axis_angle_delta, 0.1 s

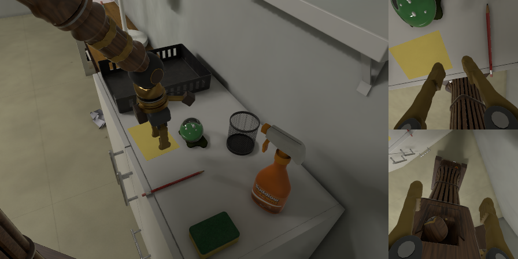R 365 12 399, 0 0 -100, 0 -100 0, 100. L 429 367 90, 4 9 -99, 72 -70 -3, 32. Camera 658 -86 600, -21 69 -69, 95 31 2

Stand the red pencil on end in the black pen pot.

right position: 0.0 0.0 0.0; rotation: 0.66 -0.75 0.11 0.1
left position: 0.2 -6.1 -2.5; rotation: -0.88 0.46 -0.15 3.6; gripper: 1.8
